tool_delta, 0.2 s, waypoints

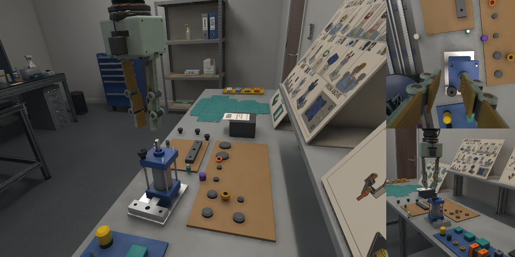R -133 212 534, 0 100 -1, 86 -1 -51, 39. Camera 1248, -2 42 91, 100 5 0

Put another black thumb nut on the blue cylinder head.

R587483530501500444500
